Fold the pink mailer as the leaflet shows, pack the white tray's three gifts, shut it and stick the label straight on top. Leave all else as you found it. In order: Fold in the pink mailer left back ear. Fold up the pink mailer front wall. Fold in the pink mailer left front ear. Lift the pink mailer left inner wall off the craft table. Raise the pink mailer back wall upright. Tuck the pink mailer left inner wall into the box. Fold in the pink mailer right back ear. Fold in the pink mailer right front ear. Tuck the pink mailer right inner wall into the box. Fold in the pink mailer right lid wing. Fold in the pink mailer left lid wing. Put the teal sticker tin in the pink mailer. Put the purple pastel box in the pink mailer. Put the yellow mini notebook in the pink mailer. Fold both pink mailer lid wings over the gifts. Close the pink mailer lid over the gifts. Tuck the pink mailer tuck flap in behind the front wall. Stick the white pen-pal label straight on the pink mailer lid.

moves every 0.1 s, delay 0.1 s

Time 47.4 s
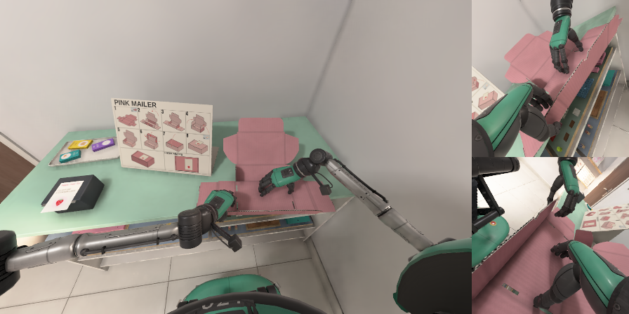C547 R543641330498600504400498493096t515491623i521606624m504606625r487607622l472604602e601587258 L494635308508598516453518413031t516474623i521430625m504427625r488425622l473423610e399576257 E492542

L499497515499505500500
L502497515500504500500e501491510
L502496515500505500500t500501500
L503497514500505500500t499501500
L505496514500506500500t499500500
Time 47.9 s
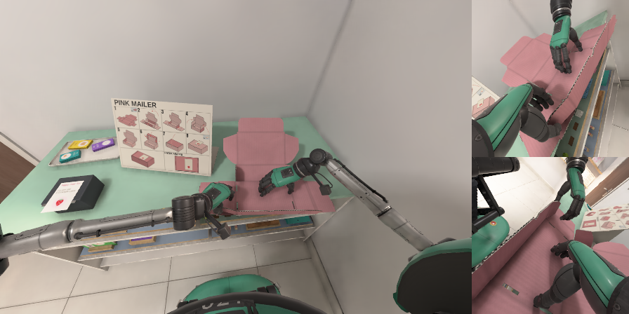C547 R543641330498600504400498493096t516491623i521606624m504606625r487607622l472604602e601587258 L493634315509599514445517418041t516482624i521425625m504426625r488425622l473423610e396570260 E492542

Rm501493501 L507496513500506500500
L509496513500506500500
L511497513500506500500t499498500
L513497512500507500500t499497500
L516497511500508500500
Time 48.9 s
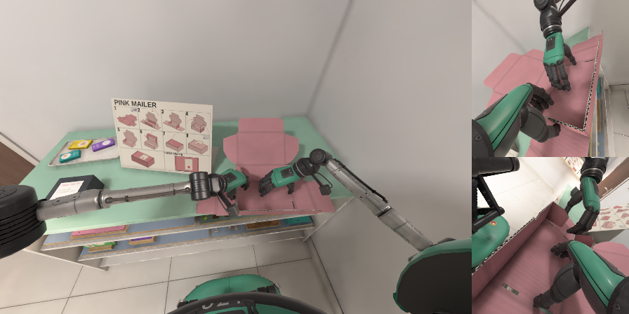C547 R543641330498600504400498493096t516491623i521606624m504606625r487607622l472604602e601587258 L507631324512599512430517431040t514481624i521425625m504426625r488425622l473423610e406565273 E492542

L516499498500493500500t501498500
L515500496500493500500
L514501495500493500500
L513502494500494500500
L511502493500494500500t502499500
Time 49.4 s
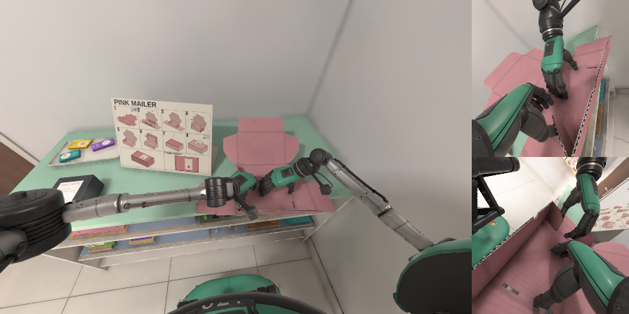C547 R543641330498600504400498493096t516491623i521606624m504606625r487607622l472604602e601587258 L514631323511599513438517423039t514480624i521425625m504426625r488425622l473423610e412570274 E492542

L510503492500495500500
L508502492500495500500t502500501
L506502495t502500501
hold
Lt502500500
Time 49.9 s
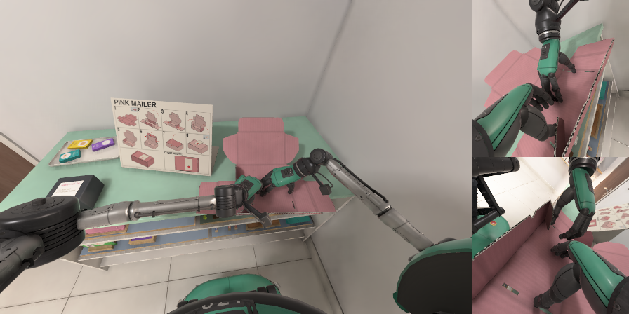C547 R543641330498600504400498493096t515491623i521606624m504606625r487607622l472604602e601587258 L518632319510598514444517419039t515480625i521425625m504426625r488425622l473423610e417575273 E492542

hold
Lt501501500
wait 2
Lt500501500
hold
Lt500502499
L500500500
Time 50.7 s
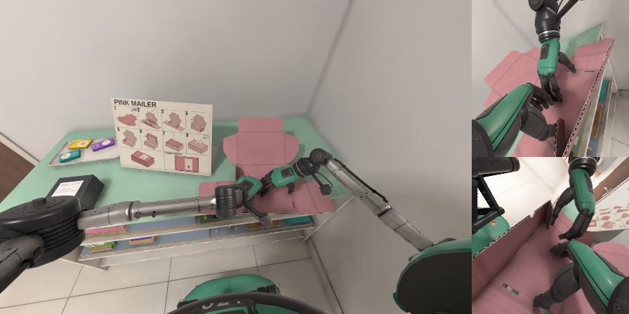C547 R543641330498600504400498493096t516491623i521606624m504606625r487607622l472604602e601587258 L518632319510598514444517419039t516480625i521425625m504426625r488425622l473423610e417575273 E492542

Rm501494502 Lt500502500
hold
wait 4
Lt499500500
hold
hold
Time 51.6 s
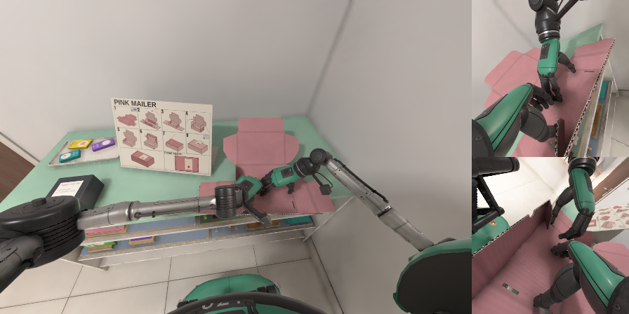C547 R543641330498600504400498493096t516491623i521606624m504606625r487607622l472604602e601587258 L518632319510598514444517419041t515481624i521425625m504426625r488425622l473423610e417575273 E492542

hold
hold
Rm500493502 Lt501500500
hold
hold
hold
Rm500494502
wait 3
Rm500494501 Lt502500500
Lt502500501
Rt500501500
hold
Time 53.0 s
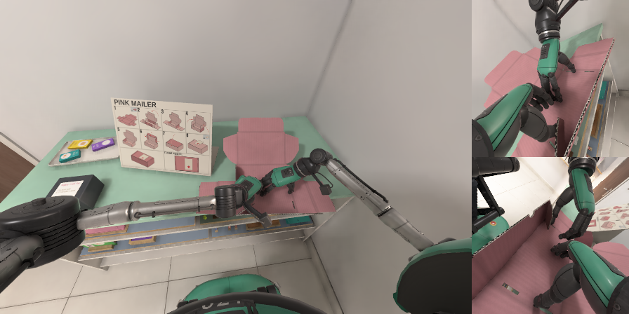C547 R543641330498600504400498493096t516491623i521606624m504606625r487607622l472604602e601587258 L518632319510598514444517419040t515481624i521425625m504426625r488425622l473423610e417575273 E492542

hold
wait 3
Lt500500499
hold
hold
hold
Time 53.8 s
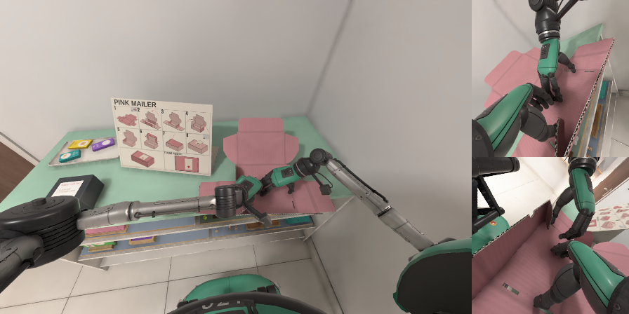C547 R543641330498600504400498493096t515491623i521606624m504606625r487607622l472604602e601587258 L518632319510598514444517419040t515481624i521425625m504426625r488425622l473423610e417575273 E492542

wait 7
R502505499
R502503499499499498500 L500500500500499500500
R501503499499497498500 L501500498500497500500
R500503498500495498500 L502500495500495500500
R500503498500493498500t500499500 L502500493500494500500
R500504497500492498500t500497500m502495501 L502500493500493500500
R499504498499493498500t500496500m502497501 L502500493500493500500t500501501
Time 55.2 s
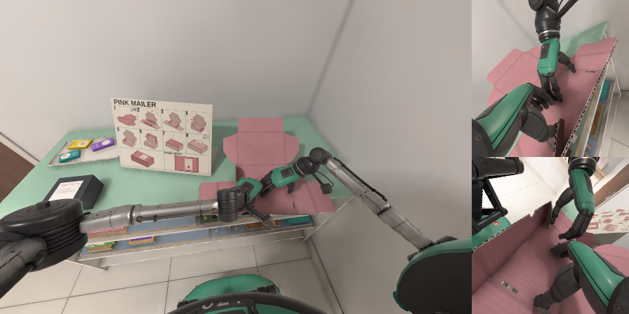C547 R543641329498600504401498487096t516492623i521606624m503604626r487607622l472604602e601587259 L518632317509598515449517416040t515480624i521425625m504426625r488425622l473423610e418577272 E492542

R499504498499493498500 L502500494500494500500
Rt500499500m502499501 L501500496500496500500
Rm502500501 L500500499
Rm502501501
Rm502502501 Lt501501500
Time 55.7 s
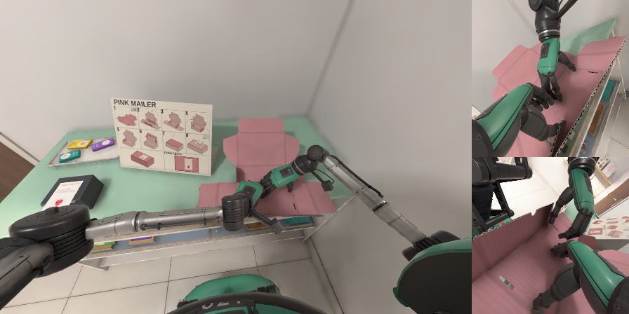C547 R542641329498600504402499479096t515488623i521606624m503602626r487607622l472604602e600587261 L519632315508598515456517412040t515481625i521425625m504426625r488425622l473423610e419580271 E492542

Rm502503500
Rm503504500
hold
Rm502504500 Lt501500499
hold
Rm502504500
Rm501504500
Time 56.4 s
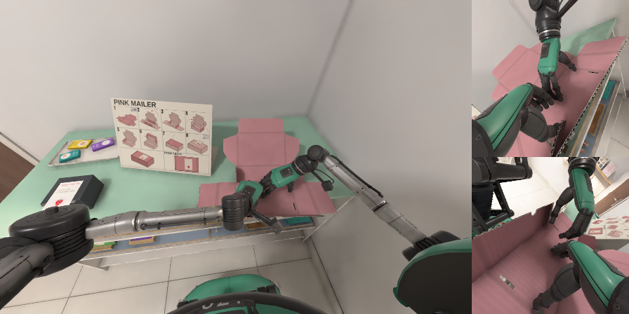C547 R542641329498600504402499479096t515488623i521606624m505605626r487607622l472604602e600587261 L519632315508598515456517412040t515480624i521425625m504426625r488425622l473423610e419580271 E492542

Rm501504500
hold
Rm501504500
Rm501505500
Lt500501500
Lt500501501
hold
Rm500504499
hold
Rm500503500
Rm500502500
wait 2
Rm499501500
hold
Rm499501501
hold
R499503499m500501501
Rm500501501 L500500500t500500499
hold
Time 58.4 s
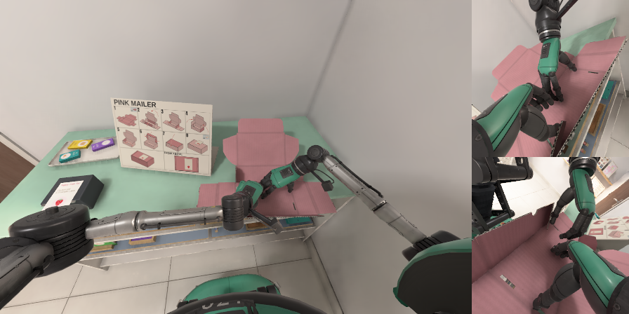C547 R542641329498600503402499479096t515488623i521606624m504607625r487607622l472604602e600587261 L519632315508598515456517412040t515481625i521425625m504426625r488425622l473423610e419580271 E492542

Rm500501500
hold
hold
Rm500500501
hold
Lt500501501
hold
hold
hold
Lt501500500
hold
Rm500499500
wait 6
R500504497 L495499503500507501500t501505500i500497500m500496500r500497500l500497500
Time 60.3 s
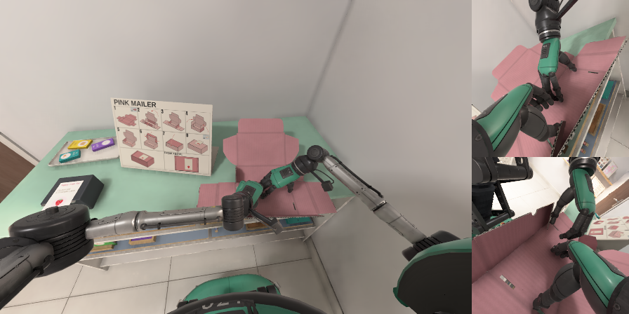C547 R542641329498600503402499479096t515488623i521606624m504607625r487607622l472604602e600587261 L519632315508598515456517412040t515481625i521425625m504426625r488425622l473423610e419580271 E492542

R500504494 L491497506500514501500t501512499i500491500m500491500r500491500l500494500e482482505
R500505492 L486496508500517500500t500519499i500486500m500486500r500486500l500488499
R500505490 L484496507500517499500t500518499l500490499
R501506490m502499501 L478497505500514499500
R502506491m503499501 L475494503500511500500t500501500
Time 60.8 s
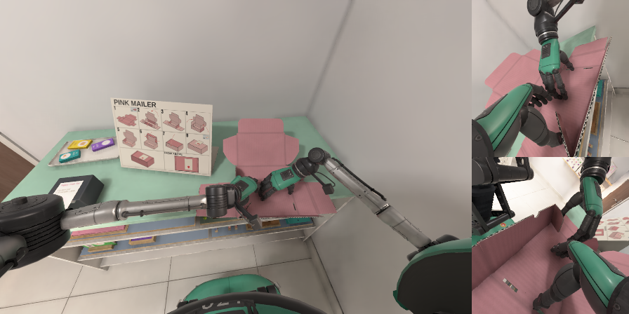C547 R542641326498600504402498479096t515488623i521606624m502607625r487607622l472604602e601586259 L513631318511598513437517425073t515500624i521412625m504412625r488411622l472410609e412572272 E492542

R501506493 L478482502499507500500t500495500
Rm504498501 L485469501t500494500l500499500
Rm505497501 L495462496501496499500t500497500e489484500
L503467488502489499500e498497500
Rt501501500m505497502 L511484478504479499500e512520498
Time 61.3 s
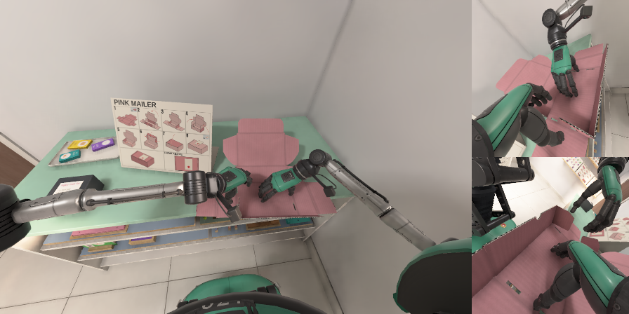C547 R542641325497600504402498480096t514487623i521606624m502608624r487607622l472604602e602586258 L505620318512598513432518429070t515496624i521411625m504411625r488410622l472408608e402563271 E492542

Rm505496502 L516500469506472498500e527539496
L520508464507467497500e541549495
Rt501501500 L520509465507467496500e549548494
Rt501502500m504495502 L517515474506473497500e545538493
Rt501503500m504495502 L512521485504482499500
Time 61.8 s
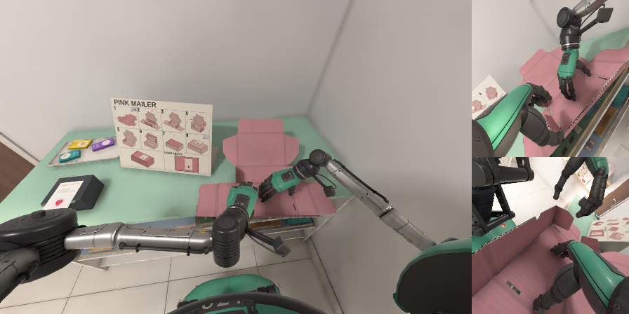C547 R542641325497600504402498480096t515488622i521606624m504608625r487607622l472604602e602586258 L513619303507596528476529407070t515496624i521411625m504411625r488410622l473408608e415579269 E492542

Rt501503501 L506521498501491500500
R501506497t501503501m504494502 L502517506
L500508514498500500500
L499500518497501501500
Rm503494501 L498495520496501501500
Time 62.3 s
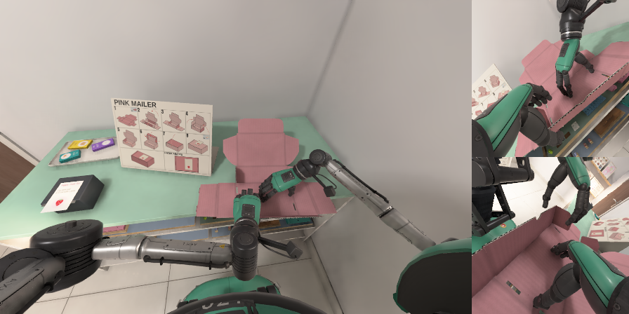C547 R542641325497600504402498480096t516490623i521606624m505608625r487607622l472604602e602586258 L515626304504596529487529405070t515496624i521411625m504411625r488410622l473408608e424586267 E492542

Rm503493501 L498494517496501500500
L500494506499500500500
L500493494502500500500t499499501e499498502
Rm502493502 L496487485503500500500e495498500
L488481484503502499500e485494498
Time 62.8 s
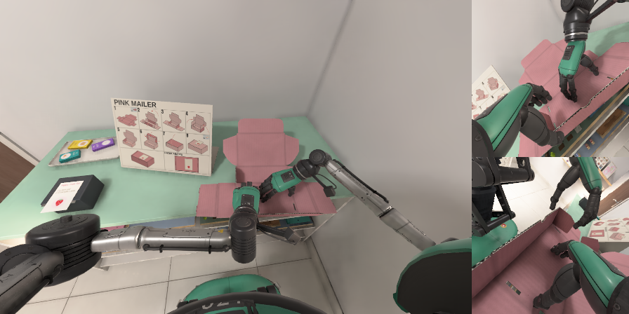C547 R542641325497600504402498480096t516490623i521606624m505607625r487607622l472604602e602586258 L515623307504596527486527405070t515496624i521411625m504411625r488410622l473408608e423584268 E492542

Rt500502500 L478481490503510499500e464485494
L470487498503520499500e444472488
L465494505503528499500e432460480
Rm502492501 L465499508503533498500e433453473
L465502510503535498500e442450470
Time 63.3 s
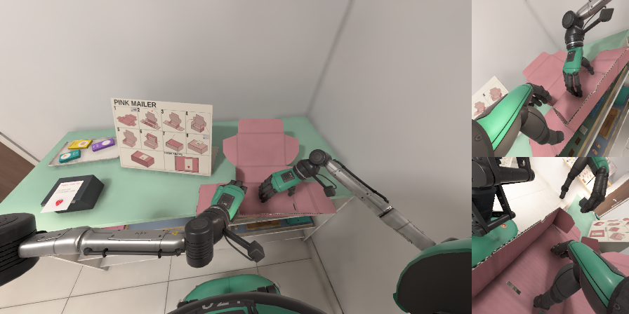C547 R542641325497600504402498479096t516491623i521606624m505607625r487607622l472604602e602586258 L502617305514594530460533414070t515495625i521411625m504411625r488410622l473408608e403574264 E492542

Rm501492502 L467502509503533497500e456454472
L477500507502521498500
L490500503501509498500
hold
hold
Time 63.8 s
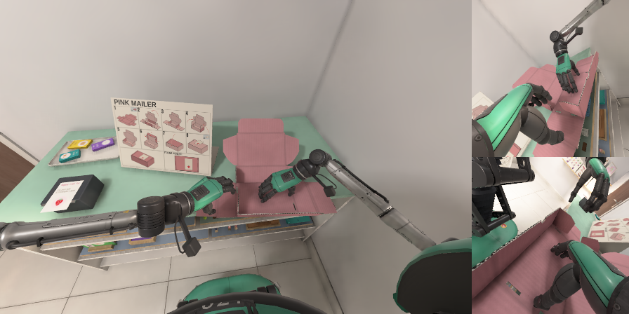C547 R542641325497600504402498479096t515491622i521606624m504607625r487607622l472604602e602586258 L492617308527593526433538436070t515495625i521411625m504411625r488410622l473408608e385556254 E492542

hold
hold
hold
Rm501492502
hold
Rt501501501
hold
hold
Rt501501500
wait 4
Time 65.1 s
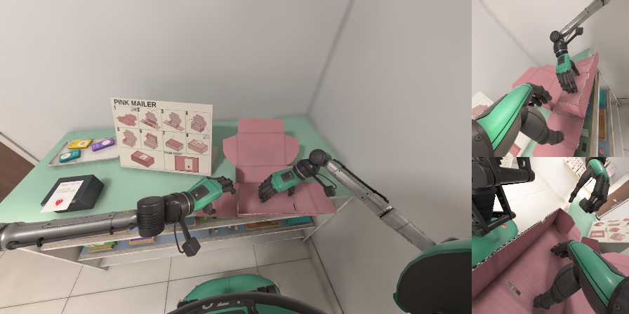C547 R542641325497600504402498479096t515491623i521606624m504606625r487607622l472604602e602586258 L492617308527593526433538436070t515495625i521411625m504411625r488410622l473408608e385557254 E492542

hold
Rm501492501
hold
hold
hold
hold
hold
hold
hold
hold
Rm502492502
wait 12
Rm501492502
hold
hold
hold
Rm501492502
hold
hold
hold
hold
R502505498 L500500501500501500500
R501501498 L495500500501504499500
R498496495500501497500m502492502 L490501499501507498500
R487496486500505498500t500499501m502493502 L487501498502509497500
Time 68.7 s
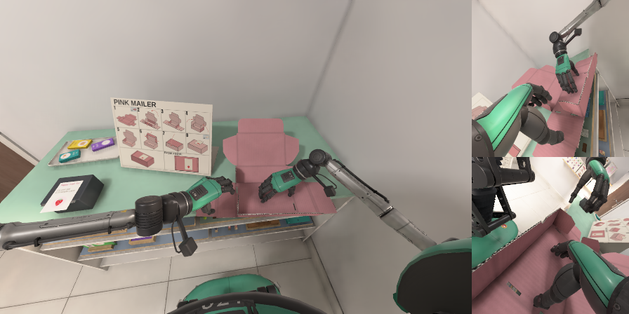C547 R542641324498600503402499479096t516492623i521606624m504604626r487607622l472604602e602586257 L490617308529592526431539439070t515495625i521411625m504411625r488410622l473408608e384556253 E492542

R475497477500509499500t499497500m501497501 L486501498502509497500
R469499471500512499500t499497500m499505499 L486501497502509497500
R469500471500512499500m499507498 L487501498502510497500
R479501475500508500500m499506498 L487502498502510497500
R490501481 L487502499502509497500
